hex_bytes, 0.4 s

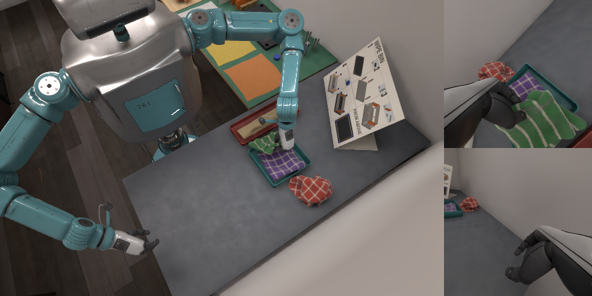R -281 859 88, 32 90 29, 80 -9 -59, 17, tips 15 24 124, 15 69 125, 7 43 74. L 189 909 460, -18 93 33, -45 -37 81, 0, tips 15 -41 123, 22 -56 125, 4 -56 125. Base. Camera 1781, -4 90 44, 100 5 0

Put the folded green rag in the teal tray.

800800800800800800D2E8008008008008008008008008008126B881081880D7E5FFF800800800800800800800800800800800800
